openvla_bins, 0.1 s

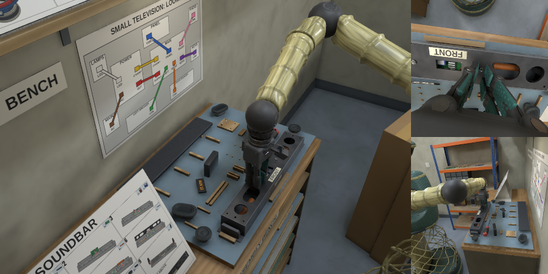R 152 125 1137, 1 78 62, -67 47 -58, 15. Base. Camera 897, -1 -78 -62

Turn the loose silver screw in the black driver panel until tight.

127 129 127 128 96 103 34 128 128 128
